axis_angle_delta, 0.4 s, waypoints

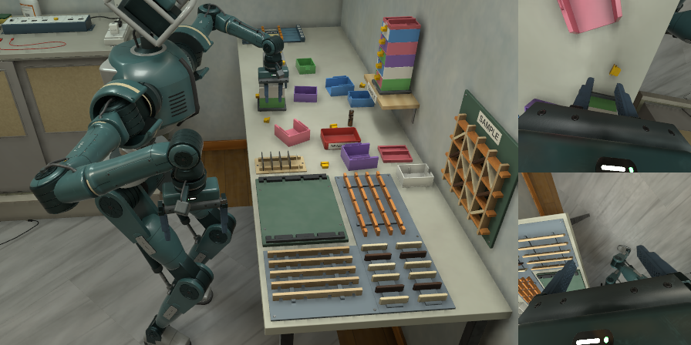R 344 -488 246, 0 0 -100, -90 -43 -1, 110. L 292 426 94, 2 -3 -100, -95 -31 -1, 39. Base. Camera 684 -1199 960, -22 78 -59, 97 26 -1

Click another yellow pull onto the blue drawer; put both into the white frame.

right position: 0.0 0.0 0.0
left position: -2.2 -1.6 -1.2; rotation: 0.13 0.03 -0.99 11.4
base: 0.0 0.0 0.0
